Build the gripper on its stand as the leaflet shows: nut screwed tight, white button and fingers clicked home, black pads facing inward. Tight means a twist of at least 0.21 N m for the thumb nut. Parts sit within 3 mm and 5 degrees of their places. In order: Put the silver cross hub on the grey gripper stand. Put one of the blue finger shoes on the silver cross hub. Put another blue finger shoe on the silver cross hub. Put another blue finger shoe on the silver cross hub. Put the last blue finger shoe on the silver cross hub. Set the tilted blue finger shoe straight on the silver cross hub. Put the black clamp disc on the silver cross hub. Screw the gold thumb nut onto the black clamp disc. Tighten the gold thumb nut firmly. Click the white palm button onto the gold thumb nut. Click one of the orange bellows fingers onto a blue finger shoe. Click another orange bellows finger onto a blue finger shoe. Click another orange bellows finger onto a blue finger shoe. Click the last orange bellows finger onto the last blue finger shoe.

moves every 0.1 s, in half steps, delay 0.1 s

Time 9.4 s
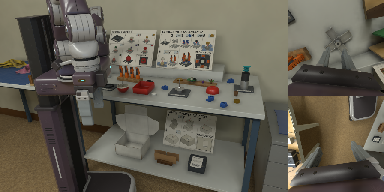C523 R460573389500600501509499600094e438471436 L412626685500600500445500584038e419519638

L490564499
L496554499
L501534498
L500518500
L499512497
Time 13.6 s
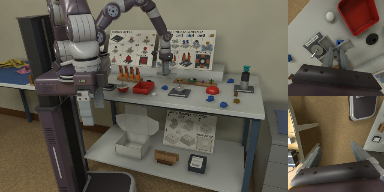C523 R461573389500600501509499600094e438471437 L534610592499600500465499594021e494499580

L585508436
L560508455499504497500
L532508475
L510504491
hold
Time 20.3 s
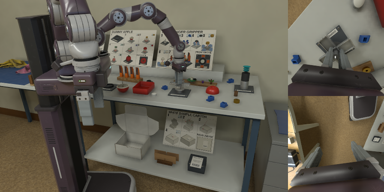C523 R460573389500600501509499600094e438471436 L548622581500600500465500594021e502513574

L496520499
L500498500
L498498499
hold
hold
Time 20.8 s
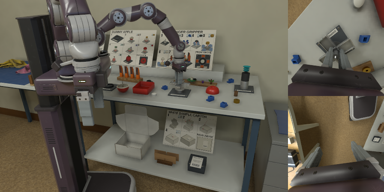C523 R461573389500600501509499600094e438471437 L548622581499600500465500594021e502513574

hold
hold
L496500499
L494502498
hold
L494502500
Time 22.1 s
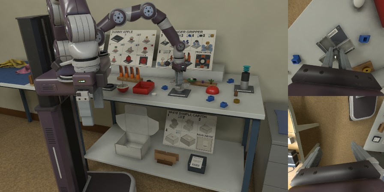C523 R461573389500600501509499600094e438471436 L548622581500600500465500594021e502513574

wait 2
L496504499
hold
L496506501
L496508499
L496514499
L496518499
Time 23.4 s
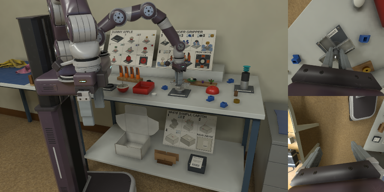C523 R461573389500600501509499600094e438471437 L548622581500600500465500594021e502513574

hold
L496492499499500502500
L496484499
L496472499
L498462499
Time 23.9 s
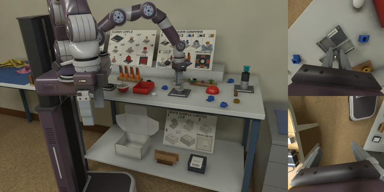C523 R461573389500600501509499600094e438471437 L547620581499600500465500594021e501511574

L498458499
L498460499
L498470499
L497480501
L499488502
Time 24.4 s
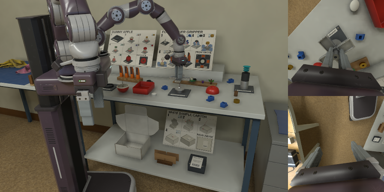C523 R461573389500600501509499600094e438471437 L547612580499600500465500594021e499505574

hold
hold
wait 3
L496498501
L495498503
hold
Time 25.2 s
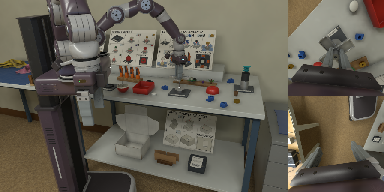C523 R461573389500600501509499600094e438471437 L547611580499600500465500594021e499505574

hold
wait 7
L498500499
L498502499501500498500
L500506500
L499508502
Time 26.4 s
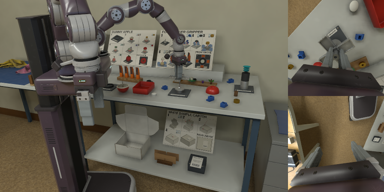C523 R461573389500600501509499600094e438471437 L547612580500600500465500594021e499505574

L497510501
L497508501
L497508501
L497508501
L498512499
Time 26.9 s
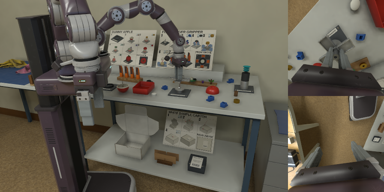C523 R461573389500600501509499600094e438471437 L547615581500600500465500594021e500507574

L496512499
L496510499
L496508501
L496508501
L496508499
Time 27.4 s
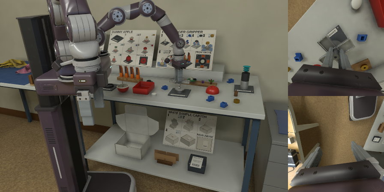C523 R461573389500600501509499600094e438471437 L547619581500600500465500594021e501510574

L496510499
L496510499
L496510499
L496508499
L496508499
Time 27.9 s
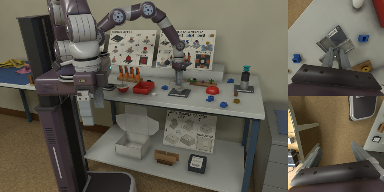C523 R461573389500600501509499600094e438471437 L547622581500600500465500594021e502512574

L496510499
L496510499
L496510499
L496508499
L496508499
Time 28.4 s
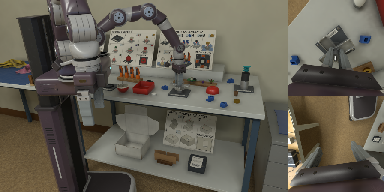C523 R461573389500600501509499600094e438471437 L547625581500600500465500594021e503514574

L496510501
L496510501
L496508499
L496508499
L496510499
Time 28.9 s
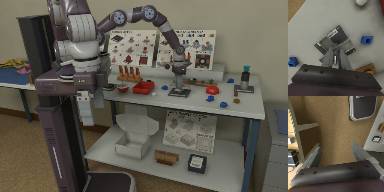C523 R461573389500600501509499600094e438471437 L547628581500600500465500594021e503517574

L496508499
L496508499
L498498499
hold
hold
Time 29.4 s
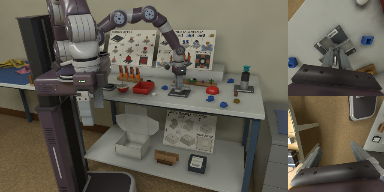C523 R461573389500600501508499600094e438471436 L548628581500600500465500594021e504517574

hold
hold
hold
L496498501
L494500500
L494500500500498500500
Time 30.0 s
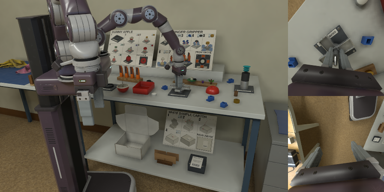C523 R461573389500600501509499600094e438471437 L547628581500600500465500594021e503517575

L494502500500494500500
L496502501500492500500
hold
L497502501499500502500
L497502501499506502500
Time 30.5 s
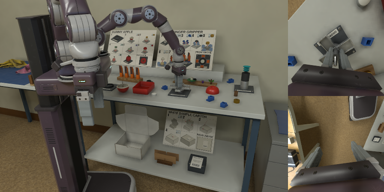C523 R461573389500600501509499600094e438471437 L548628581500600500463500593021e504517575

L498502499500510500500
L498502499500512500500
L497502497500510500500
hold
L494502498500500500500
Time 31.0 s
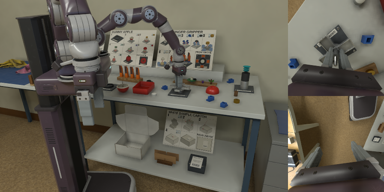C523 R461573389500600501508499600094e438471437 L548628581500600500469500595021e504517575

L494502498500496500500
L496504499500492500500
L496508499
hold
L496510499
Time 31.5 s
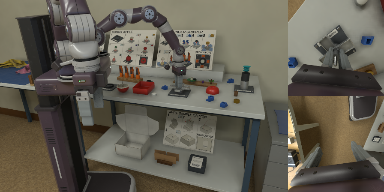C523 R461573389500600501509499600094e438471437 L547628581500600500466500594021e504517575

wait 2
L496506499500500500515
L496500499
L496484499
L495462503
L484432516
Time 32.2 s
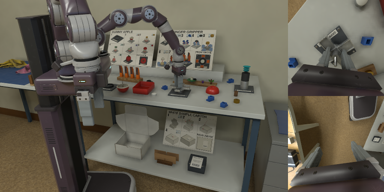C523 R461573389500600501509499600094e438471437 L547625580500600500466500594036e502514574

L470416534500498500500
L447426558500496500500
L430444578499494502504
L419468589499494502500
L414486593499494502500
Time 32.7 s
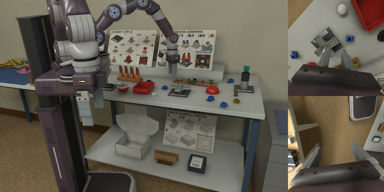C523 R461573389500600501509499600094e438471437 L535609594501600500463500593040e491497583

L411496595499492502500
L411498597501492503504
L411498597502494501500
L409498596502494501500
L409500596501492503500
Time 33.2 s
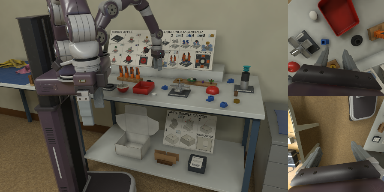C523 R461573389500600501509499600094e438471436 L510608621501600499457501590044e478493599

L411498597501492503503
L411498597501494503500
L411500597502494501500
L411500597502494501500
L409500596501494503504
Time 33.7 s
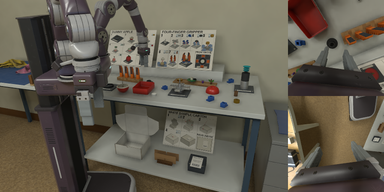C523 R461573389500600501509499600094e438471436 L490608644501600499452501588047e464494614

L411500595501492503500
L415500590
L435498569504496501500
L457498545504496501500
L478498522
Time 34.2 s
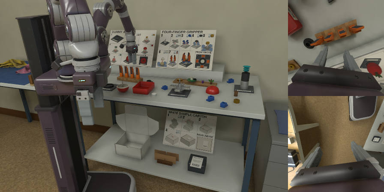C523 R460573389500600501509499600094e438471436 L469608666501600499447501585051e453498624

hold
hold
hold
hold
hold
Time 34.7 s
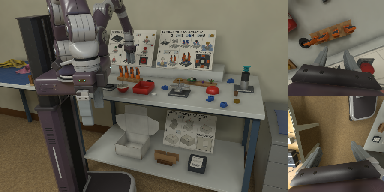C523 R461573389500600501509499600094e438471437 L468608667500600500447500585051e452499624

hold
hold
L501498498
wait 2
L500500500
B503499499
B512498496
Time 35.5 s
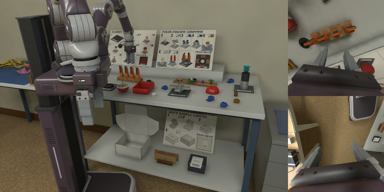C523 R461573389500600501509499600094e438471436 L469608667500600500447500585051e453499624

B524495492
B536492489
B547490485
B555489483
B561487480
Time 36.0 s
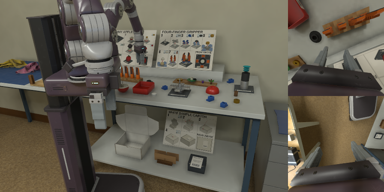C523 R475573381500600501513499599094e455471429 L495608658500600500451500587051e478499616

B563486480
B562487480
B558488481
B554488482
B545490486
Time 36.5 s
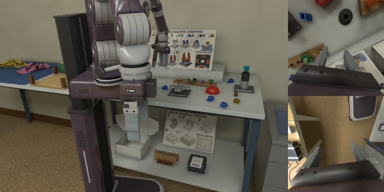C523 R496573367500600501520499598094e479471416 L537608641500600500457500590051e515499601

B534493489
B522496493
B510498496
B508500497
B517502494
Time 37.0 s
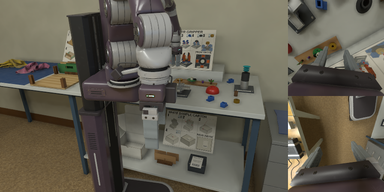C523 R502573362500600501523499597094e487471412 L550608635500600500459500591051e528499595

B530503490
B543503486
B552503483
B559503480
B563504479
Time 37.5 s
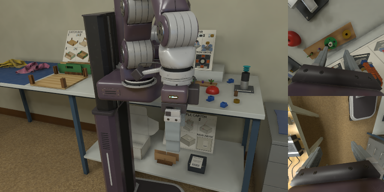C523 R521573355500600501529499596094e506471407 L585608625500600500465500594051e557499588

B565504479
B564504478
B560504479
B553503482
B544503486
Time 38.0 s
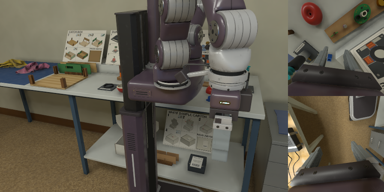C523 R540573347500600501535499594094e531471399 L623608612500600500472500596051e595499576

B532502489
B519501493
hold
hold
hold
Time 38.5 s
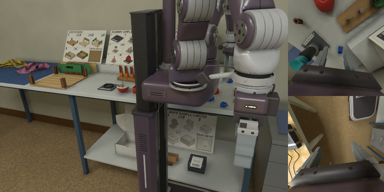C523 R545573344500600501537499593094e537471396 L633608608500600500474500596051e606499571

hold
hold
hold
hold
hold
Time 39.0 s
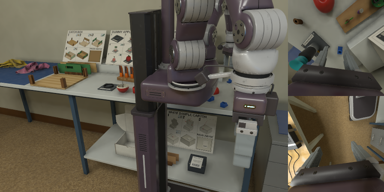C523 R545573344500600501537499593094e538471396 L634608608500600500474500596051e606499571

L518506516
L542520533
L561548546500502500500
L566568550
L545566536
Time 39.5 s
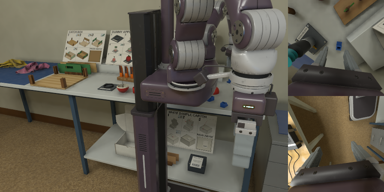C523 R545573344500600501537499593094e537471396 L646619617499600499475501597051e613513577

L520548517
L505526504
L500508500
hold
hold
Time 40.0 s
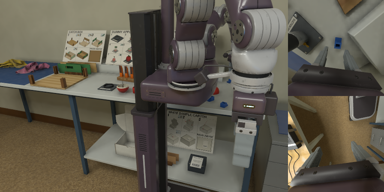C523 R545573344500600501537499593094e537471396 L648624619500600500475500597051e615521579

hold
L496508501500498500497
L493520502500494500491
L491536503500492500500
L488548504500492500500
L491546503500494500500
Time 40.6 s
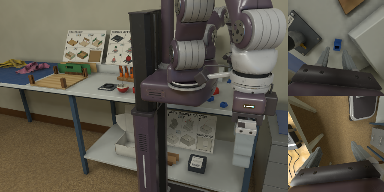C523 R545573344500600501537499593094e537471396 L646630619500600500471500596042e615527580

L496538501
L498524499
L499512497
hold
hold
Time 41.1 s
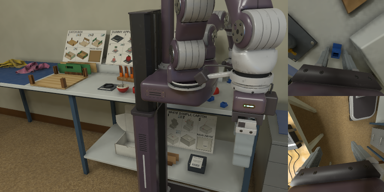C523 R545573344500600501537499593094e537471396 L646638620500600500469500595042e615532581

L500498500500500500460
L500498500500500500460
L498498499501500498466
L498498499
L498498499500500500500
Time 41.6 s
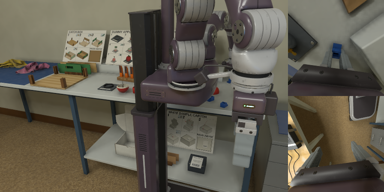C523 R545573344500600501537499593094e538471396 L646638620500600500469500595025e615531581

hold
hold
L500488500
L500472500
L498442499
L499414497
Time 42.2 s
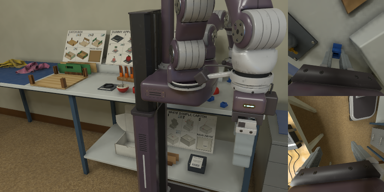C523 R545573345500600501537499593094e538471396 L646632620500600500469500595025e614526581

L498392493500498500500
L495388484499492502500
L488394454499480502500
L481410424497468501500
L475424399497460501500
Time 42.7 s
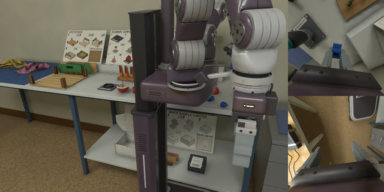C523 R545573344500600500537499593094e537471396 L644606611501600501456499590025e610502571

L473434385497454501500
L471448378497450501500
L471462380497450501500
L476476408497460501500
L483486437496474499500
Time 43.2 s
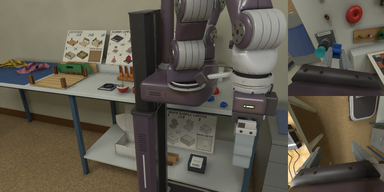C523 R545573344500600501537499593094e537471396 L636594582500600502424499564025e604483553

L491494470496486499500
hold
hold
hold
hold
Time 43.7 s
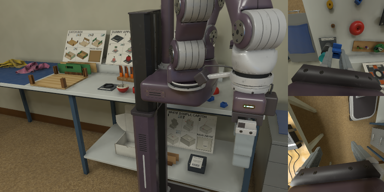C523 R545573344500600501537499593094e538471396 L635593578500600500420500560025e602481551

B493497505
B482492513
L494496500500500500500 B470486522
B459481529
B451476535
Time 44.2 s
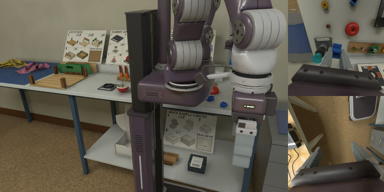C523 R541573345500600501532499595094e529471396 L617593583500600500416500555025e585481553

B445473540
B444472541
B445473540
B448475538
B456479533
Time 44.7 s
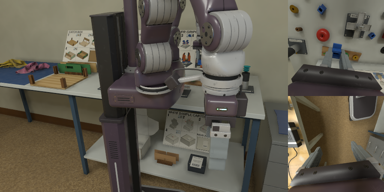C523 R529573343500600501519499598094e510471392 L573593590500600500410500543025e543481556

B466484525
B477489517
B489495508
hold
hold
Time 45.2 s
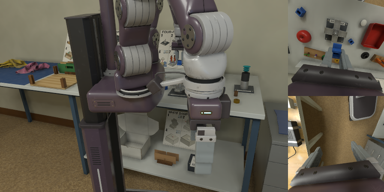C523 R524573341500600501512499599094e504471390 L551593591500600500407500537025e527482556

hold
hold
hold
hold
hold
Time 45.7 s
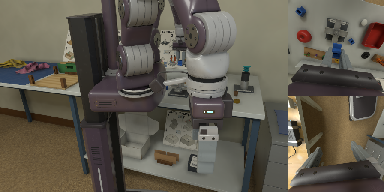C523 R524573342500600501512499599094e504471390 L552593591500600500407500537025e527481556

hold
L500490500
L500484500
L500496500
L502520501
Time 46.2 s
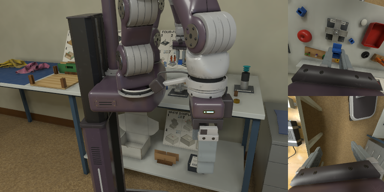C523 R524573342500600501512499599094e504471390 L552592591500600500407500537025e527481555

L506562502
L509598505
L507604504
L504590501
L501570498
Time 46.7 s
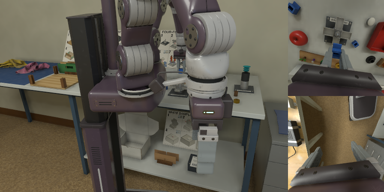C523 R525573342500600501512499599094e504471390 L554611592499600499407500537025e535495565

L499554497
L498536499
L500524500
hold
hold
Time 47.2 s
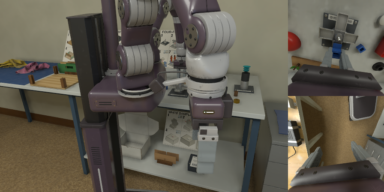C523 R525573342500600501512499599094e504471390 L554623592500600500407500537025e538502569

L498498499
hold
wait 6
L500500500
L499502502500502500500
L499506502
